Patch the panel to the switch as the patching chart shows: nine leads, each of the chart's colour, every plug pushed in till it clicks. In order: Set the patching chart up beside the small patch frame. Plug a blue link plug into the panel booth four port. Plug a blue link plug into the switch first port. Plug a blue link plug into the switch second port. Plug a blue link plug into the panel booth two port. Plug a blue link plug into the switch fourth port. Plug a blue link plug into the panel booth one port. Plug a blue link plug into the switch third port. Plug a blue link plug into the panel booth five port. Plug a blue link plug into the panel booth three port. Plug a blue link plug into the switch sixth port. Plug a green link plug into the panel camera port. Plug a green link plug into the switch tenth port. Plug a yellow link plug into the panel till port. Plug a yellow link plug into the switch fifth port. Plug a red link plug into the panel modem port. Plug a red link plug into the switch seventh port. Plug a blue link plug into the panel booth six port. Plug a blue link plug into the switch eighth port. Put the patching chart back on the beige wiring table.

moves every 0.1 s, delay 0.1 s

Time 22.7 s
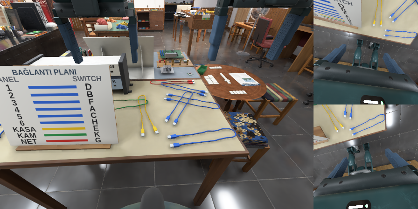C540 R542525318500600500600500503110e599485271 L473528323500600499600500502110e412488283 E499540

hold
R500498500 L500498500
R500493500e500493500 L500493500e500493500
R500485500e500485500 L500485500e500484500
R500478500e500479500 L500478500e500479500
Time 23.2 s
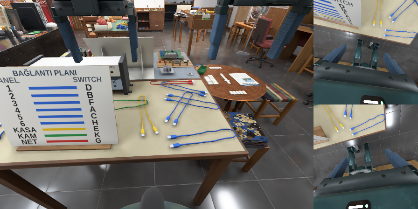C540 R542524318500600500600500503110e599486271 L473528323500600499600500502110e412489283 E499540

R500474500e499478500 L500474500e501478500
R500474500e499478500 L500474500e501478500
R500477500e500478500 L500477500e500478500
R500480500e500478500 L500479500e500478500
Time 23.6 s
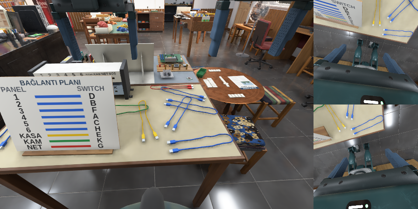C540 R542523318500600500600500503110e599484271 L473526323500600499600500502110e412487283 E499540

R500479500e500478500 L500479500e500478500
R500479500e500478500 L500479500e500478500
R500478500e500478500 L500479500e500478500
R500479500e500479500 L500479500e500479500
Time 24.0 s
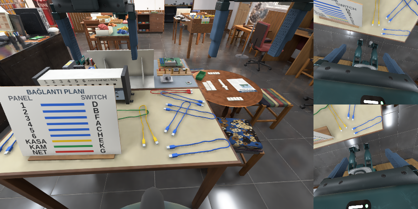C540 R542523318500600500600500503110e599486271 L473527323500600499600500502110e412489283 E499540

R500479500e500479500 L500479500e500479500
R500480500e500479500 L500480500e500479500
R500484500e501480500 L500484500e499480500
R500491500e502486500 L500490500e498486501
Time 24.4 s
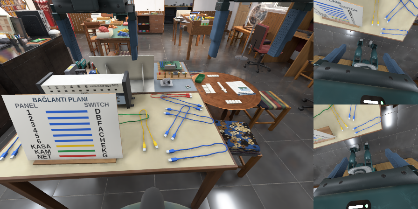C540 R542523318500600500600500503110e599486271 L473527323500600499600500502110e412488283 E499540

L500497500
hold
hold
hold
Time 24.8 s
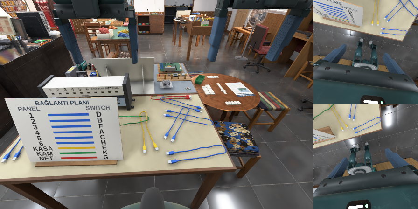C540 R542525318500600500600500503110e600485271 L473528323499600499600501502110e412488283 E499540

hold
B501501500
B503504500
B507510501
B512515502
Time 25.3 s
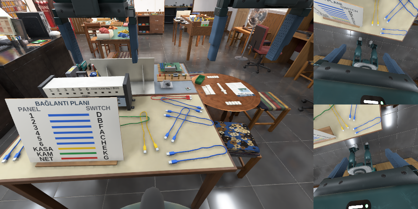C540 R542525318500600500600500503110e600485271 L473528323499600500600501502110e412488283 E499540

B516520502
B519524502
B521528502
B524531503
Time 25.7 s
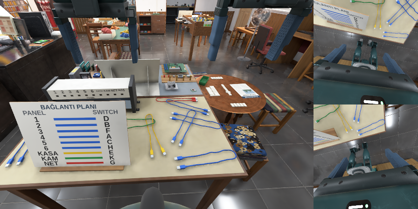C540 R542525318500600500600500503110e601485270 L473528323499600500600501502110e413488282 E499540

B526534503
B528536503
B529538503
B529538504
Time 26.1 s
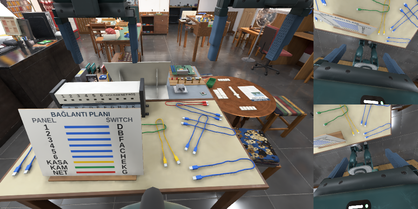C540 R542525318500600500600500503110e602485269 L473528323500600499600500502110e414488281 E499540

B529538504
B529537504
B528536503
B526534503
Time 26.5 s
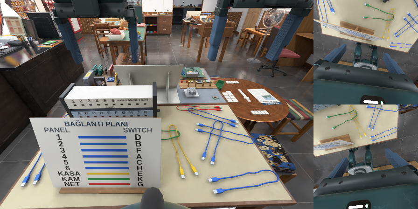C540 R542525318500600500600500503110e602485269 L473528323500600499600500502110e414488281 E499540

B524532503
B522528503
B519524502
B515519502
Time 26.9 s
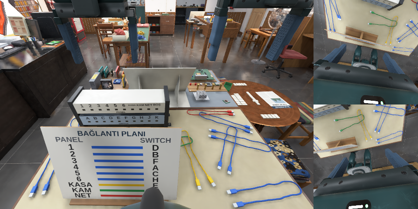C540 R542525318500600500600500503110e601485270 L473528323500600499600500502110e414488282 E499540

B511514501
B507509501
B503505500
hold
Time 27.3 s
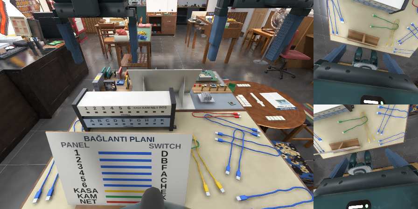C540 R542525318500600500600500503110e600485271 L473528323500600499600500502110e412488283 E499540

hold
hold
hold
hold
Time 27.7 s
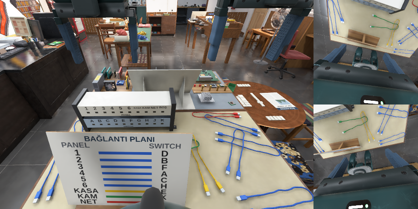C540 R542525318500600500600500503110e599485271 L473528323500600499600500502110e412488283 E499540

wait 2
E504505
E517522
E533543
E540552
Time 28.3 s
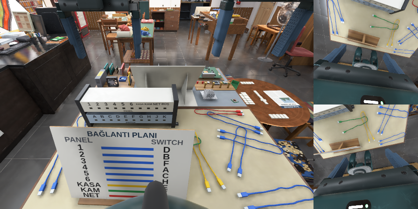C543 R545524317500600500600500499110e601484268 L476527324500600499600500499110e414487286 E500542

E532542
hold
hold
hold
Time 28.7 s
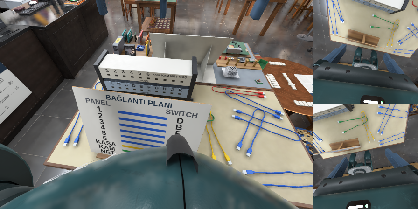C552 R555521313500600500599500487110e605481257 L488524328499600500599500486110e421484299 E508551

hold
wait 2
L500508498496492500494
L500516496493484500485
L501523495489476499500
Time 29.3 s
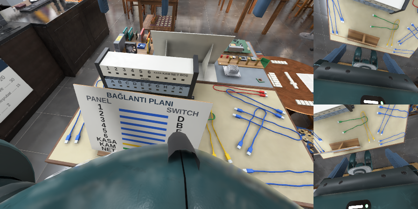C553 R556521312500600500599500486110e605481257 L489524328500600499599500486110e422484300 E508552

L501526495487472499489e497508506
L501527494485470499500e495508505
L502527494485469499492
L502526494485468499500
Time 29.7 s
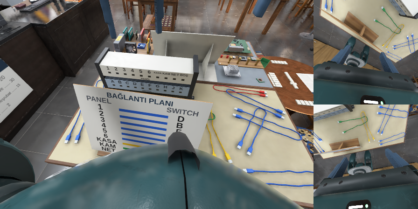C553 R556521312500600500599500486110e605481256 L489536326504598480596501527087e421487302 E508552

L502525495486469499492
L502525495486469499500e488510502
L503525495486469499491e488509501
L503525496486469499500e486511501
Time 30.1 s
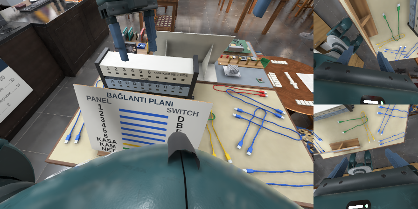C553 R556521312500600500599500486110e605481256 L491546323518592465574511567071e416492304 E508552

L503526497486469499491e485512500
L503526497486470499500e484512499
L503527496486471499497e482516500
L502528494490478499500e484517501
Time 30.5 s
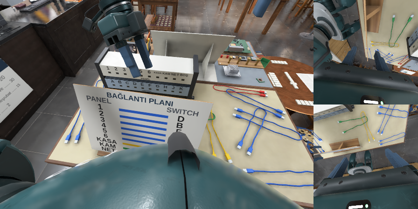C553 R556521312500600500599500486110e605481256 L492557322536584459538527588053e410497305 E508552

L500528493494487499500e486518502
L499522493e491516503
L499514495e494512502
L500507497500500500500
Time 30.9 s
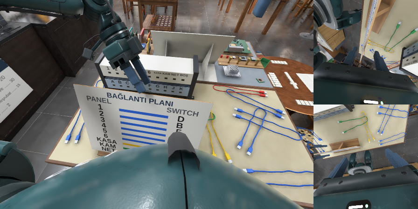C553 R556521312500600500599500486110e605481256 L492568319546579459518536591050e405504306 E508552

hold
L500500500
hold
hold
L499508496500500500494
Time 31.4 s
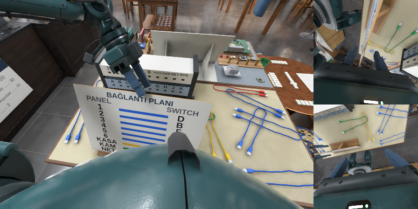C553 R556521312500600500599500486110e605481256 L492570318546579459518536591050e404506306 E508552

L498516492500500500488
L497521490
L498520490500500500496
L498516492
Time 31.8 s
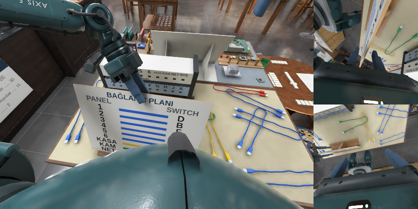C553 R556521312500600500599500486110e605481256 L492575316546579459518536591038e403508306 E508552

L499511495
L499505497
hold
L500500500
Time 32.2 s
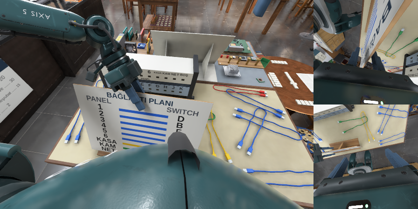C553 R556521312500600500599500486110e605481256 L491580313546579459518537591036e402510307 E508552

L500500500501500500464
hold
L500500500
hold
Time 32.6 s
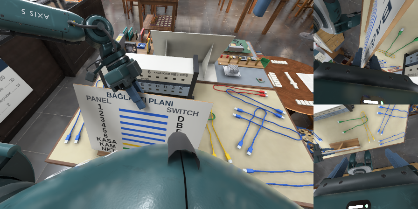C553 R556521312500600500599500486110e605481257 L491580313546579460518536592016e402510306 E508552

hold
hold
hold
hold
L501490500
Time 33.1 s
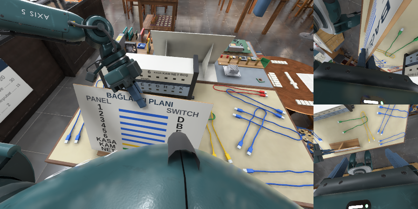C553 R556521312500600500599500486110e605481257 L491580313546579460518535592004e402510306 E508552

L501479500
L500466500
L500458500499499500500
L500451500
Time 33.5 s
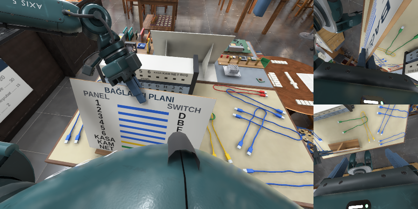C553 R556521312500600500599500486110e605481256 L491573313546579460518535592004e401507304 E508552

L500448501
L501447501
L501447500e502482490
L501447499e504481490
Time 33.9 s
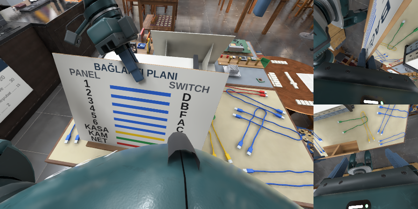C553 R556521312500600500599500486110e605481256 L491555313546579460518536592004e400501300 E508552

L501448500e505483491
L501451503500496499500e504485491
L501456506500492499500e503486491
L501474510500488499500e499491491
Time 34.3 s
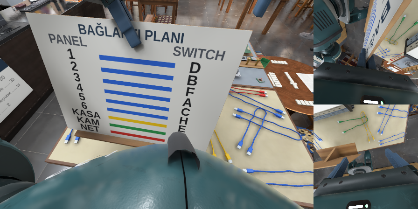C553 R556521312500600500599500486110e605481256 L491531314546579461516536592004e402493296 E508552

L501490513500485500500
L501498515499482500500
L500499516499482500500
L500499516499483500500
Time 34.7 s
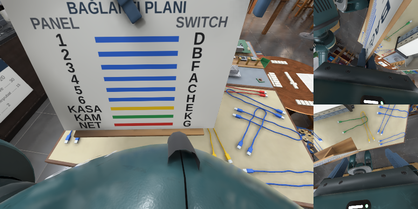C553 R556521312500600500599500486110e605481256 L492524319554579472496536593004e401491292 E508552

L500499516499483500500
L501499517499482500500
L501498519500482500500
L500498520500483500500
